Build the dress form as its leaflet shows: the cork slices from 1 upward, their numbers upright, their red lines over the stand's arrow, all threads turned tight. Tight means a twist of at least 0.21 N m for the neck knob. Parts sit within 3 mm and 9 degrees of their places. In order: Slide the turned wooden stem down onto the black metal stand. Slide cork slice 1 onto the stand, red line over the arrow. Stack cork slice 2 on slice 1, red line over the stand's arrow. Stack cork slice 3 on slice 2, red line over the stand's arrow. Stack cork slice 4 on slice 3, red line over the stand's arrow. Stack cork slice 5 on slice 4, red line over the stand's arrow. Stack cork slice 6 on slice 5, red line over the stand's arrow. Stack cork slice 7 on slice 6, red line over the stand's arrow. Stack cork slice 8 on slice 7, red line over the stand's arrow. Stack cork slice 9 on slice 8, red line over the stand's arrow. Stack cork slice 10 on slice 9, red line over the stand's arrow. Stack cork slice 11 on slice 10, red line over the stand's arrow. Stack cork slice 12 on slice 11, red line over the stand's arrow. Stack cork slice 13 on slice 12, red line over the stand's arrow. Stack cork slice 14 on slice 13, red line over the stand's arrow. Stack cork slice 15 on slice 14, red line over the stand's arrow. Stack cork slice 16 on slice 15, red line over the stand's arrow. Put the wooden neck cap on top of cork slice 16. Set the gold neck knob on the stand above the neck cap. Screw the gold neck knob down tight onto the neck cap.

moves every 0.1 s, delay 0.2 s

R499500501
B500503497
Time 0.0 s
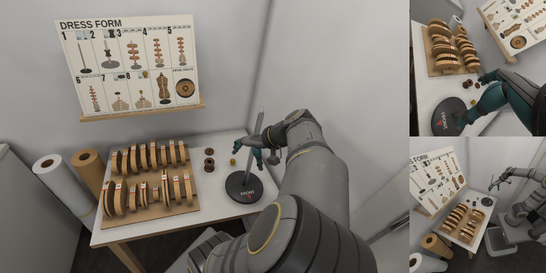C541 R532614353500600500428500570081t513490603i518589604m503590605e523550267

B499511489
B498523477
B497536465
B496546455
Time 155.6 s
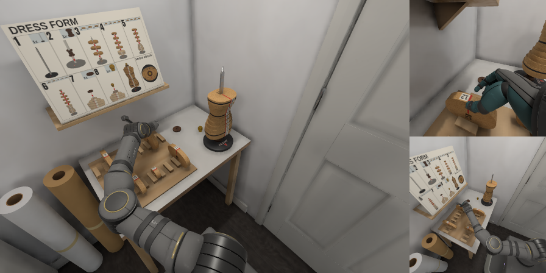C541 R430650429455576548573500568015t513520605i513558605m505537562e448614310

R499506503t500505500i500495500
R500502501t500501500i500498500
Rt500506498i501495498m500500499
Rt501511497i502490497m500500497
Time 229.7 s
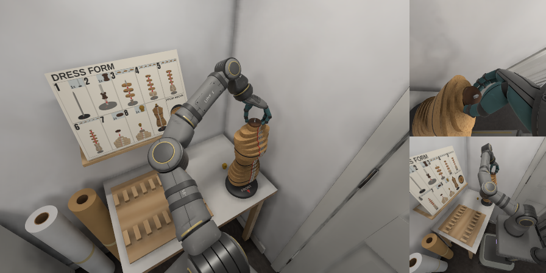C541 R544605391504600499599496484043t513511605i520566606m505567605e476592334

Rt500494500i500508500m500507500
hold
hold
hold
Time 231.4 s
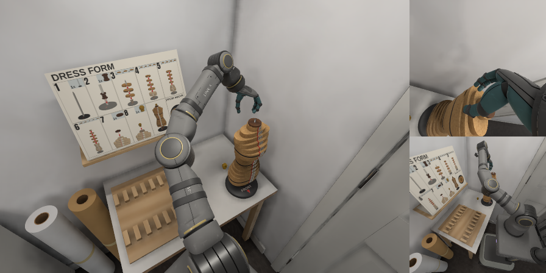C541 R536611408502600499597498524043t513512605i520569605m505566605e478591335

R488574514501476501500t499500500i500499500m500501500e476523492
R488575511501480501500e481524494
R489575510501484501500t500498500e487525497
R489574508500488501500t500499500e491526498
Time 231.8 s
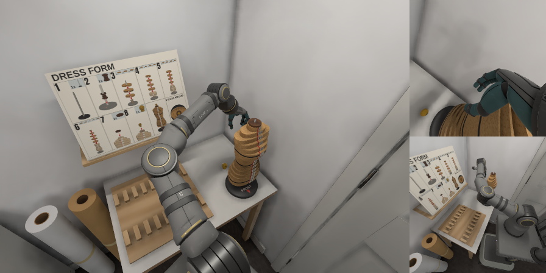C541 R531635413501600500587500549041t513513605i520567605m505566605e469599332

R489574506500492500500
R489575505500495500500
R489574504501496500500
R491568504501497500500e502531501
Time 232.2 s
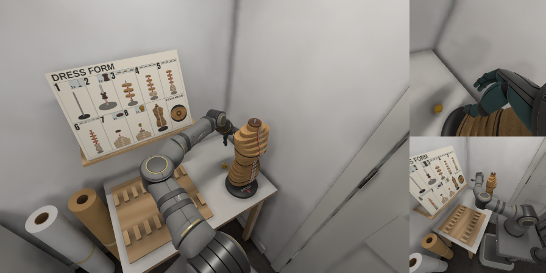C541 R527662416500600499581500559042t513512604i520567605m505566605e466609332

R493559503e503530500
R496544502500499501500e505524501
R498530500
R500514500
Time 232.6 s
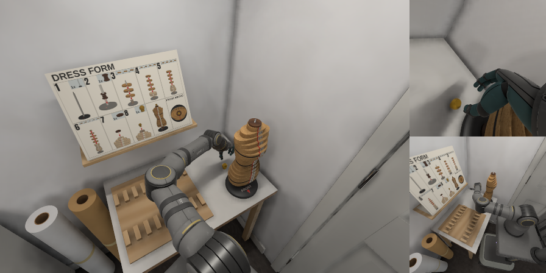C541 R525686417500600500579500561042t513512604i520567605m505566605e468619332

hold
R500501500
hold
hold
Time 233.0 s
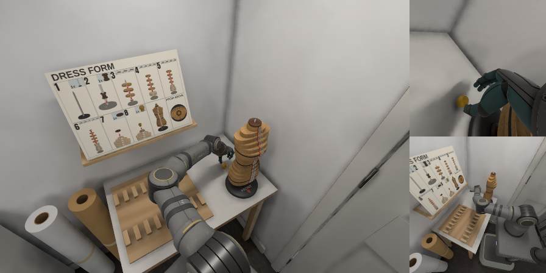C541 R524688417499600500579501562042t513512604i520567605m505566605e468621333

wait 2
R501503500500500499500t500501500m500499500
R501507500t500506500i500497500m500497500
R502514500t500502500i500498500m500498500
R501518500t500504500i500498500m500498500
R501520500t501511498i500494499m500494499
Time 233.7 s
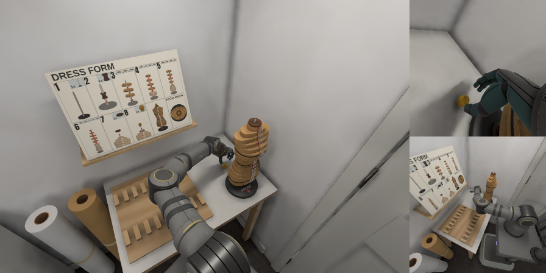C541 R525690417500600500579500562037t513515605i520565605m505564605e469623333

R500519500t500502500i500498500m500498500
R500515500t500497500m500501500
R500511500t499499500i500498500m500498500
R500506500t500499500i500495500m500495500
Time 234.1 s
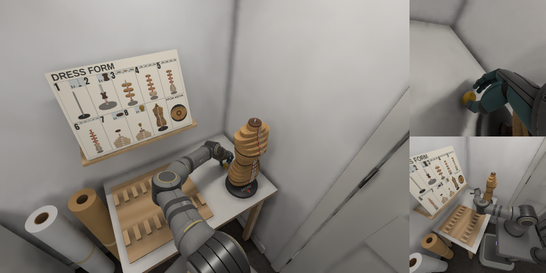C541 R525697417500600500579500562031t513518604i520562605m505562605e470626333

Rt500499500
Ri500495500m500495500
Ri500495500m500495500
Ri500495500m500495500
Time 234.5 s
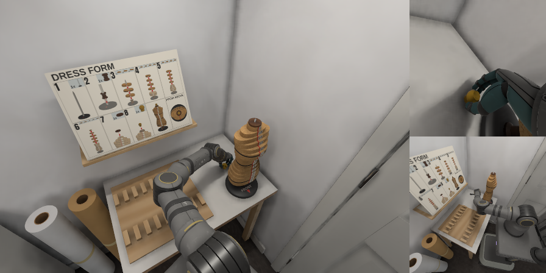C541 R525699417500600500579500562027t513517604i520557605m505557605e471627333

Ri500495500m500501500
Ri500495500m500502500
Rt500504500i500499500m500498500
Rt501512498i499496498m500493498
